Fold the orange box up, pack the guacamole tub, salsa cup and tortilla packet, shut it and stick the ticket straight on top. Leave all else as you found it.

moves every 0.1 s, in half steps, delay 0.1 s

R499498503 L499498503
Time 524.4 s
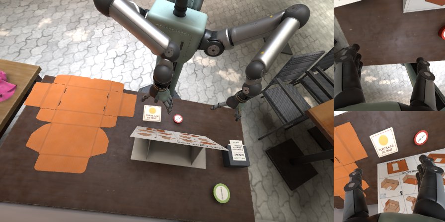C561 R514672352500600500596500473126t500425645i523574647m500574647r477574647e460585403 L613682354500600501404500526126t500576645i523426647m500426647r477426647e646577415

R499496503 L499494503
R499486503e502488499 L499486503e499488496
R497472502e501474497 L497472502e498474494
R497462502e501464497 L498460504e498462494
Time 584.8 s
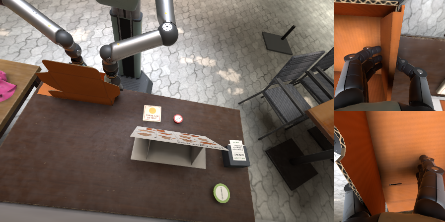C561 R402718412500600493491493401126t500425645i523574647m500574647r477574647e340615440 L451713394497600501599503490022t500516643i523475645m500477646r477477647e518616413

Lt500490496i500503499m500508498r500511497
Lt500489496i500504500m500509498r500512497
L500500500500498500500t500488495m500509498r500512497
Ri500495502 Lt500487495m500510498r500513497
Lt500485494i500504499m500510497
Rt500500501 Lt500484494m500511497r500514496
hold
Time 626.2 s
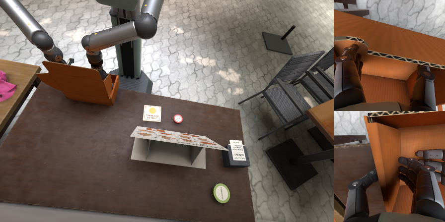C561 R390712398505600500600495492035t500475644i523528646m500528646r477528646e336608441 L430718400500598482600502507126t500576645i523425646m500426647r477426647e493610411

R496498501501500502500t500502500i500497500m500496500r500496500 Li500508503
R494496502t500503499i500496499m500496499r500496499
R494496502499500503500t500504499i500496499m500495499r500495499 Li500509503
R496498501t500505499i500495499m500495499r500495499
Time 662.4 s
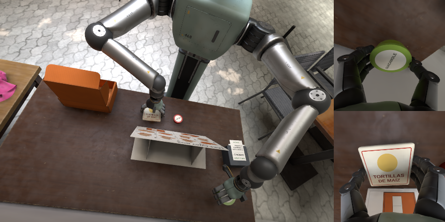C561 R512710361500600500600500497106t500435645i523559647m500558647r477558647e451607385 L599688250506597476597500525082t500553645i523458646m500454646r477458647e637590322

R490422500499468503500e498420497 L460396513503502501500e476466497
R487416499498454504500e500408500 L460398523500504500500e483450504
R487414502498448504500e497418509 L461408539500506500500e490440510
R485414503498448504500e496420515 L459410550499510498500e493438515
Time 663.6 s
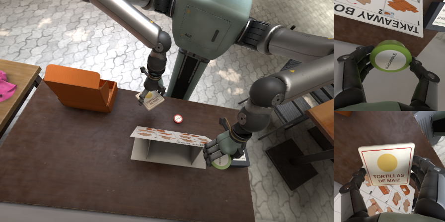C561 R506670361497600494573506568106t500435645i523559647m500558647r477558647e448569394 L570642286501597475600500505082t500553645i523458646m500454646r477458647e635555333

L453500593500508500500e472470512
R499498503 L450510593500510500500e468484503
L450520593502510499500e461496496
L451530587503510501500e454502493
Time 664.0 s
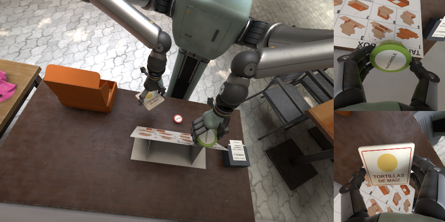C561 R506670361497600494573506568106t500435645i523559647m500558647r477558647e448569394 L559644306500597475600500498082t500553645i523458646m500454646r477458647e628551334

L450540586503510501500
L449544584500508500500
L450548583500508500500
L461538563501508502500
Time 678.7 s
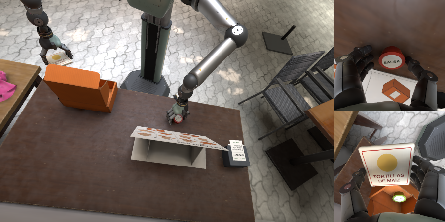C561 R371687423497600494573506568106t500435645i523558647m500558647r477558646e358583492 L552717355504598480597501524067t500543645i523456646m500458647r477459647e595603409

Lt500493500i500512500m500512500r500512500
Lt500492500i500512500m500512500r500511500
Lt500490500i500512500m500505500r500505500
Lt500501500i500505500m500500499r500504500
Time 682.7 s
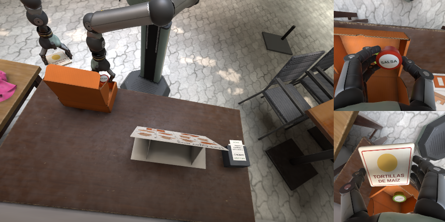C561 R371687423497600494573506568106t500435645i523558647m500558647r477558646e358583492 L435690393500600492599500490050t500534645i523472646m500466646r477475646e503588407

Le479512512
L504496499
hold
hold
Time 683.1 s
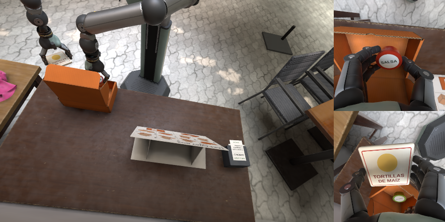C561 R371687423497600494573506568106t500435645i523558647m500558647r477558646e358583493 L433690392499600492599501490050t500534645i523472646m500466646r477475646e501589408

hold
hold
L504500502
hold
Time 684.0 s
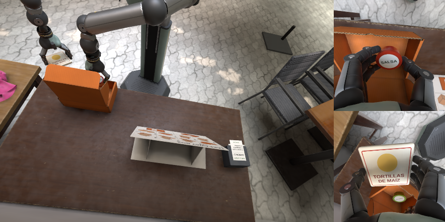C561 R371687423497600494573506568106t500435645i523558647m500558647r477558646e358583493 L433691392498600491599501490050t500534645i523472646m500466646r477475646e502590407

L516566489
L508570497
L504570502
L502562503
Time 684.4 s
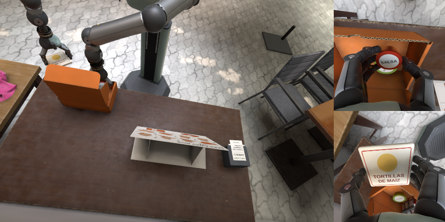C561 R371687422497600494573506568106t500435645i523558647m500558647r477558646e358583493 L435706390499600492599500489050t500534645i523472646m500466646r477475646e501600407

L502550503
L504536502
L503516501
hold
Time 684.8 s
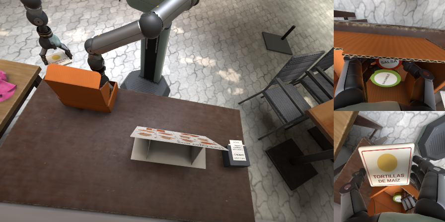C561 R371687423497600494573506568106t500435645i523558647m500558647r477558646e358583493 L435716391499600492599500489050t500534645i523472646m500466646r477475646e499606409

hold
hold
Lt500495500i500501500m500505500r500501500
Lt500499500i500500501m500501500r500501500
Lt500501500i500499500m500499500r500499500
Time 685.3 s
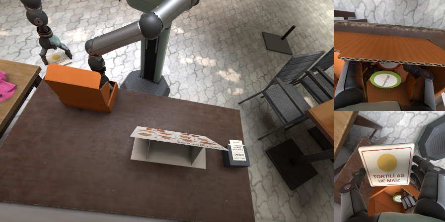C561 R371687423497600494573506568106t500435645i523558647m500558647r477558646e358583493 L435716391499600491599500489051t500534645i523472646m500466647r477475646e499606409

hold
Lt500501500i500499500m500499500r500498500
Lt500501500i500498500m500499500
Lt500505500i500494500m500495500r500494500
L504498502500500500500t500510500i500489500m500492500r500487501
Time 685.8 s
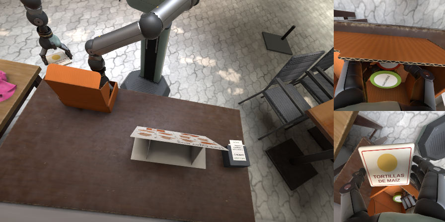C561 R371687423497600494573506568106t500435645i523558647m500558647r477558646e358583493 L435716391499600491599500489055t500536645i523470646m500463647r477473646e499606409

Lt500511500m500494500r500487501
Lt500510499m500498500
L503498501t500507499i500497500
Lm500502500
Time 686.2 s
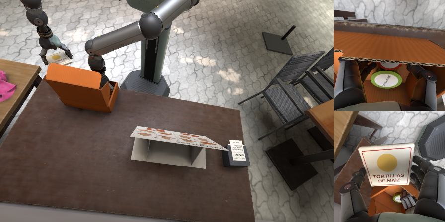C561 R371687423497600494573506568106t500435645i523558647m500558647r477558646e358583493 L435716391499600491599500489071t500546645i523460646m500458647r477460647e499606409

L506490501
L509478503t500501500m500501500
R520496491500490500500 L509460503500502500500t500499500e507468495
R550494470499476503500 L507444503
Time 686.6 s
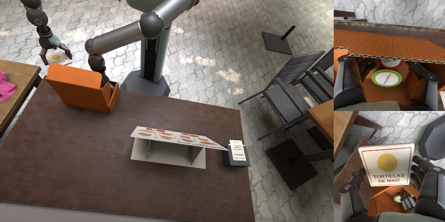C561 R371687422497600494572506569106t500435645i523558647m500558647r477558646e358583491 L436713391499600491599500489072t500548644i523460646m500459647r477460647e501603408

R571494456498466504500 L503432501t500497501
R576496452499462503500 L504426502t500496501
R574496452499462503500 L502426506t500496500
R574496452497462502500 L495432513t500497500
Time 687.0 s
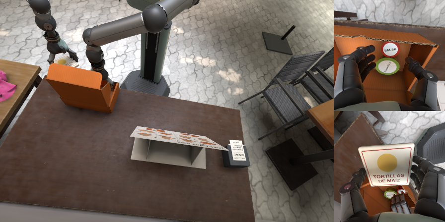C561 R386686413497600493552508585106t500435645i523558647m500558647r477558646e365582479 L436699391499600491599500488069t500545645i523459646m500459647r477460647e504593406

R574498452497462502500 L512448521500504500500
R571500451497464502500 L548468523500512500500
R566504447497466502500e549500444 L576484518500518500500t500499500e566472472
R561508444495466503500e550502446 L584490513500520500500
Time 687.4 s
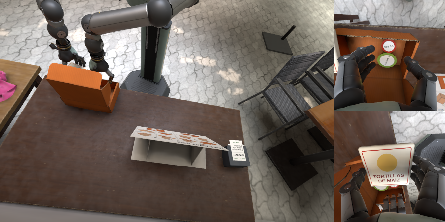C561 R401687401498599490526510596106t500435645i523558647m500558647r477558646e375581467 L442689395498600491598500482067t500543645i523459646m500459647r477460647e513586402

R544506458497476502500 L587496503502518499500
R520502484497490499500 L586498491506516498500
R504500499497498499500 L583498476509516496500
L580496464511516495500
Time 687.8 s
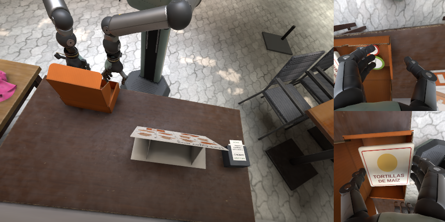C561 R408688394498599488512512599106t500435645i523558647m500558647r477558646e379582462 L461689394498600494595500469067t500543645i523459646m500459647r477460647e530583397

L561496468509510496500
L529496485506504498500
hold
hold
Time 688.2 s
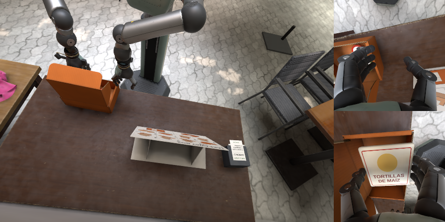C561 R408689394498599488512513598106t500435645i523558647m500558647r477558646e379582462 L471688389499600500593501463067t500543645i523459646m500459647r477460647e537583396

hold
hold
hold
R503496501
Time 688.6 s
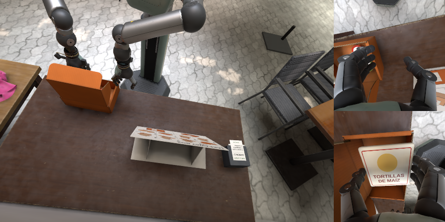C561 R408689394498599487512513598106t500435645i523558647m500558647r477558646e379582462 L471688389500600500593500463067t500543645i523459646m500459647r477460647e537583396

hold
hold
hold
R516496509500502500500
R527500508500504500500
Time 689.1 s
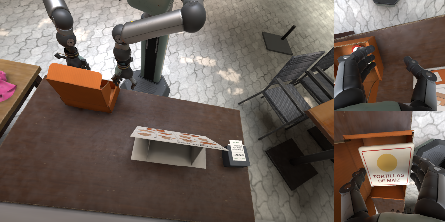C561 R409688395498599488513513598106t500435645i523558647m500558647r477558646e379582462 L470688389500600500593500463067t500543645i523459646m500459647r477460647e537583396

R511512480498504501500
R490530454
R485554457
R491574477502500499500
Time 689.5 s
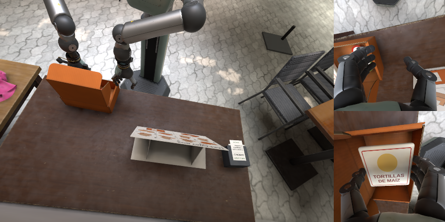C561 R409696387498599487514513598106t500435645i523558647m500558647r477558646e384588457 L471688389500600500593500463067t500543645i523459646m500459647r477460647e536583396

R499578491502500499500
R502572499503500501500
R501558502503500501500 L502498503
R501540502503500501500
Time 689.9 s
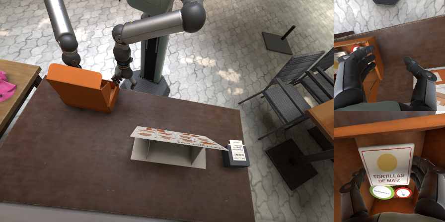C561 R409712386498600490514510598106t500435645i523558647m500558647r477558646e388599452 L471688389500600500593500463067t500543645i523459646m500459647r477460647e537583396

R499520503
R501504502500500500500
R499498503
hold
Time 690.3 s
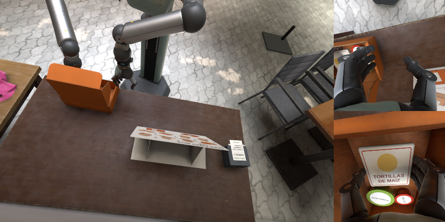C561 R409715386499600491515509599106t500435645i523558647m500558647r477558646e390601452 L471688389500600500593500463067t500543645i523459646m500459647r477460647e537583396

Rt500508501i500496500m500497500r500495501 L501492502500496500500t500498500i500502500m500502500r500502500e498494501
Rt500503500i500499500m500499500r500498500 L503464501506480505500t500495500i500505500m500505500r500505500e520484501
R501496502t500499500i500501500m500501500r500501500 L503434498512462511500t500491500e542480500
R501482502 L503420498516454513500t500495500i500505500m500505500r500505500
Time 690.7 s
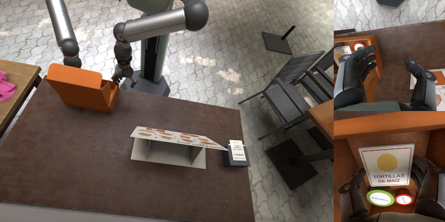C561 R408715386499600491515509599108t500434645i523559647m500559647r477559646e390601452 L471681389495600504597506478059t500539645i523463646m500462647r477463647e542579396

R502462503496500501500t500499500i500501500m500501500r500501500e491474504 L503420498517452515500t500495500i500505500m500505500r500505500
R502440503493500500500i500502500m500502500r500502500e484456511 L501420494517452515500t500496500i500505500m500505500r500505500
R502426506t500497500i500505500m500505500r500506500 L498424494517452515500t500497500i500501500m500501500r500501500
R501418512496500501500t500496500i500507500m500507500r500508500 L494426492519452514500t500494499i500502500m500503499r500503499
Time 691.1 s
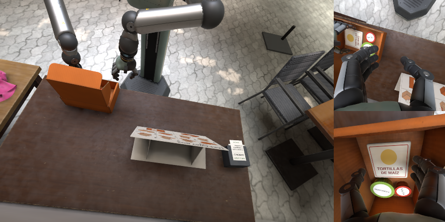C561 R409703386498599488515512598111t500432645i523562647m500562647r477562646e386592454 L470664387481597513597517516050t500534645i523468646m500467647r477468647e554576397

R504420519t500498500 L491430487519454514500t500499500i500500501m500501500r500501500
R514436539i500503500 L483434483519454514500t500497500i500502500m500503500r500503500
R516456562504500499500 L478440479519454514500t500501500i500501500m500501500r500501500
R485480576508498497500 L471448476520456515500r500499500
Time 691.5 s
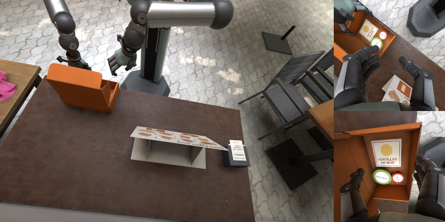C561 R411689394498599487514513598119t500431645i523567647m500567647r477568646e380583461 L466650383466592517583521551045t500532645i523469647m500469647r477470647e561577398

R445494579511496495500 L463452472520456515500r500499500
R422502573511496495500e452496557 L454460469520458515500
R416498558507498495500e458492556 L443470464523458516500e481518496
R410496528 L440478459524458517500
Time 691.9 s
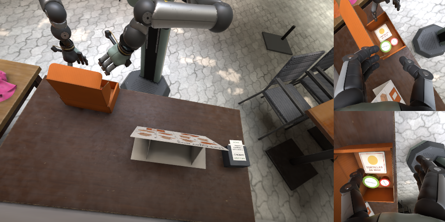C561 R396689409501600493512506599119t500430645i523567647m500567647r477568646e369581474 L456641376450585518559518579046t500533645i523469647m500469646r477469647e560580397

R406490494497502502500e478510528 L438482455524460517500
R408490469493504505500e484524516 L435496455525462519500
R415490461492504506500e495514503 L435504455527462518500
R447494473493502505500 L436516457530462518500
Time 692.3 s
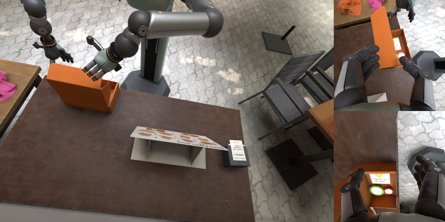C561 R376687405499599489514511598119t500430645i523567647m500567647r477568646e365583479 L441640365435574516531506595046t500533645i523469647m500469646r477469647e553588395

L443522464529464517500
R501498502 L469518480518478509500
L491506494505492504500
L501498502
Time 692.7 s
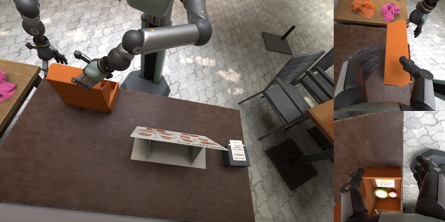C561 R374687403498599488514512598119t500430645i523567647m500567647r477568646e365583479 L433643360427567515515494599046t500533645i523469647m500469646r477469647e548595394

hold
hold
hold
hold
R503498501
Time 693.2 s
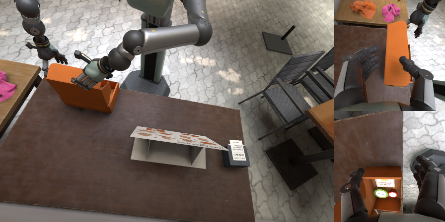C561 R374687403498599488514512598119t500430645i523567647m500567647r477568646e365583479 L433643360427567514515495599046t500533645i523469647m500469646r477469647e548595394

hold
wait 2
L472514502
L448534502
L458552507t500499500
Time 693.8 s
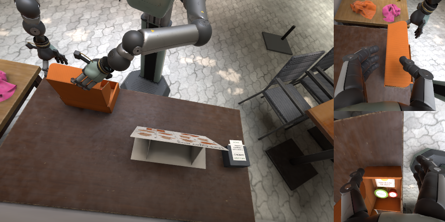C561 R374686403498599488514512598119t500430645i523567647m500567647r477568646e365583479 L429646360427567514515495599046t500533645i523469647m500469646r477469647e542597394

L486556507i500502500m500501500r500502500
L505550511498498501500i500501500r500501500
L511542519494498502500t500496500i500503500m500502500r500503500
L513532544476500504500t500492498i500504499m500504499r500504499
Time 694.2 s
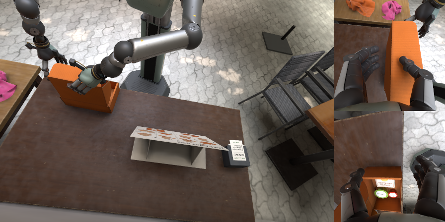C561 R374687403498599488514512598119t500430645i523567647m500567647r477568646e365583479 L425657362427567513514496599045t500533645i523470647m500470646r477470647e542604394

L515524567457500505500t500490498i500505499m500505499r500505499
L515520567456500506500t500491498i500505499m500505499r500505499
L512520560458500507500t500493499i500505500m500505500r500504500
L510522554462500504500i500504500r500505500
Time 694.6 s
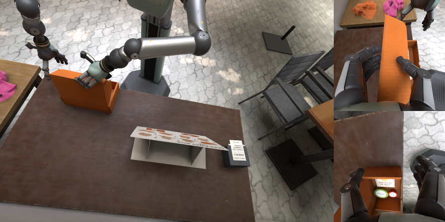C561 R374687403498599488514512598119t500430645i523567647m500567647r477568646e365583479 L427662374424565496514523596034t500525643i523475646m500473646r477474646e556610395

L510524554463500506500t500494499m500506499
L510526549465498505500i500502499m500506499r500505499
L510532546465498505500t500498500i500501500
L509534545465500505500t500500501i500500501m500503500r500503500
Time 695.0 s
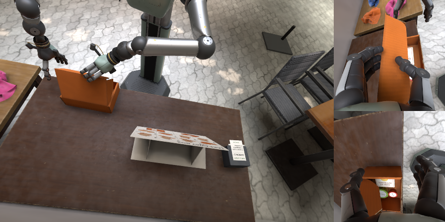C561 R374687403498599488514512598119t500430645i523567647m500567647r477568646e365583479 L428666384422558478513549586030t500522643i523478645m500475646r477475646e561617397

L508536543465500505500t500501501i500499501r500502500
L508544543461500507500t500502501i500498500m500501500r500501500
L508552543457500508500e500564522
L508560540454498507500t500503501i500498500e488570525
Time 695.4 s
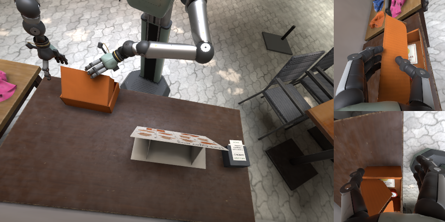C561 R374687403498599488514512598119t500430645i523567647m500567647r477568646e365583479 L430674393419547464510571569030t500523644i523477646m500475646r477476647e563628401

L507558532456498506500e475572527
L508556526462498504500r500501500e470566528
L508548519471498503500r500501500e474556525
L506532513488498504500t500502500m500500501r500499500e484532516
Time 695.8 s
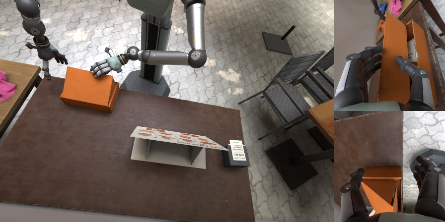C561 R374687403498599488514512598119t500430645i523567647m500567647r477568646e365583479 L431686400418532453508589546032t500525644i523476646m500475646r477476647e558641407

L504516509512498499500i500499500m500499500
L503504508529500497500t500503500i500497500m500498500r500498500
L503498508535500495500t500503501m500497500r500498500
L504500509535500495500t500504501i500496501m500497500r500498500
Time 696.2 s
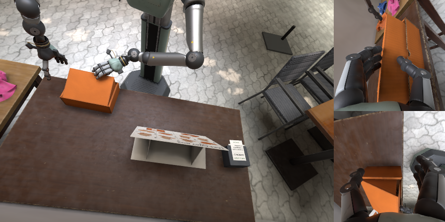C561 R374687403498599488514512598119t500430645i523567647m500567647r477568646e365583479 L431689402418537456508583556036t500527644i523474646m500474647r477472647e561640406

L504504509534500496500i500497500e511474488
L504506509533500494500t500503500i500497500m500497500r500501499
L503506508533502494500
L503512508533502494500t500503500i500497500m500497500r500502499
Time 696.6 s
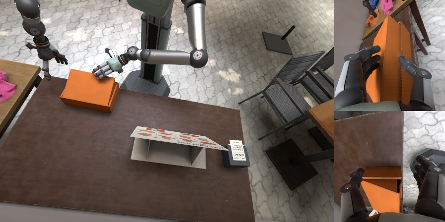C561 R374687403498599488514512598119t500430645i523567647m500567647r477568646e365583479 L431690404420550467510566574043t500531645i523471646m500471647r477467647e563635404

L504522509530500494500t500504500i500496500m500497500r500500499
L504530509522500497500t500503500i500497500r500501499
L502534506507500500500t500505500i500496500m500496500r500498499
L502530503497500499500m500496500r500499500e493512505
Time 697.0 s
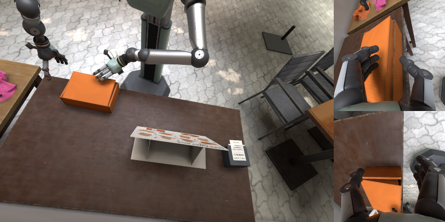C561 R374687403498599488514512598119t500430645i523567647m500567647r477568646e365583479 L432696406422557477512551585049t500534645i523467646m500468647r477466646e562637405

L502520503496500501500r500499500e494506502
L501512502
Li500499500
hold
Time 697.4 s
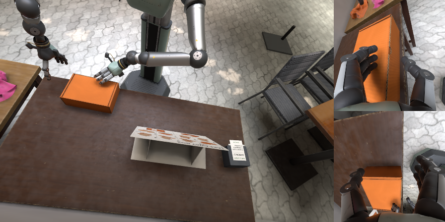C561 R374687403498599488514512598119t500430645i523567647m500567647r477568646e365583479 L432700406421557475512553584055t500537645i523465646m500465647r477464646e562638405

Lr500501501
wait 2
R519494465t500504500i500497500m500497500r500496500 L501486502
R538492428503500501500t500506500i500495500m500495500r500494500 L501472502
R549490413504500499500i500495500m500495500r500494500 L502454503
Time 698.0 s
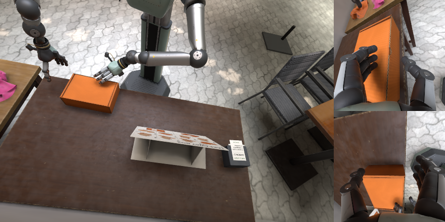C561 R377686395498599489514511598113t500434645i523564647m500564647r477564646e370584471 L432697407421557475512553584055t500537645i523465646m500464647r477464647e562637405

R550490414t500503500i500495500m500495500r500495500 L511446505t500498500i500502500m500502500r500502500
R548486418498502501500t500502500i500495500m500495500r500494500 L542452490498496501500t500495500i500505500m500505500r500505500e538468496
R545488428t500502500i500495500m500495500r500494500 L576466469496492501500t500491500i500508500m500509500r500509500e572466506
R528490456t500503500i500495500m500495500r500494500 L591476459494492502500t500489500i500510500m500511500r500511500e586470516
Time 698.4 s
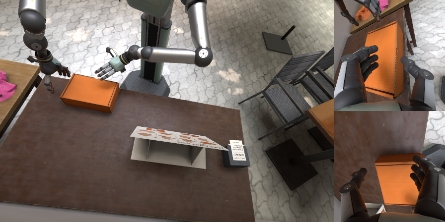C561 R387684377499599490515510598103t500437645i523558647m500558647r477557646e386586455 L440688403422556472509554583047t500533645i523469647m500469647r477469647e571630404

R511496488t500504500i500495500m500495500r500494500 L591482459494490502500t500497500i500501500m500501500r500502500e585472521
Rt500504500i500495500m500495500r500494500 L589490460494490499500t500493498i500503499m500503499r500503499
Rt500504500i500495500m500495500r500494500 L588496459493490497500t500497500i500502500m500503500r500503500
Rt500504500i500495500m500495500r500494500 L586504460493488497500t500496500i500504500m500505500r500504500
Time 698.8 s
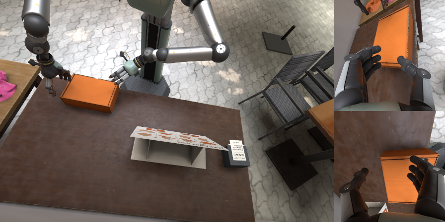C561 R389684375498599490515511598093t500441645i523552647m500552647r477550646e388587454 L461686394425555464503558581034t500526644i523474646m500474646r477475647e590625410

R501498502t500504500i500495500m500495500r500494500 L586510460492488496500t500501500i500500501m500500501r500500501
Rt500505500i500495500m500495500r500494500 L588516459492488496500t500496499i500501500m500501500r500502499e554478533
Rt500505500i500495500m500495500r500494500 L588520461492486496500t500499500i500501500m500501500r500501500
Rt500505500i500495500m500495500r500495500 L586520463491486494500t500499500r500502500
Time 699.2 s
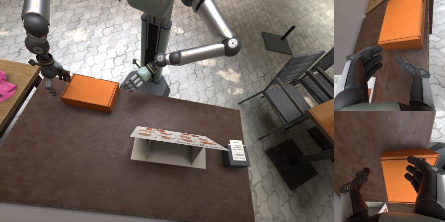C561 R389684375498599490515511598083t500446645i523546647m500546647r477543646e388587454 L480689384430555454497562578030t500524644i523475647m500476647r477477646e603621418

Rt500505500i500495500m500495500r500495500 L586522463491488494500t500496499i500503499m500503499r500503499
Rt500506500i500495500m500495500r500495500 L586522463491488494500t500500501i500502500m500501500r500500499
Rt500506500i500495500m500495500r500495500 L585522465491486494500r500499500
Rt500505500i500495500m500495500r500495500 L588522466491486494500t500502501
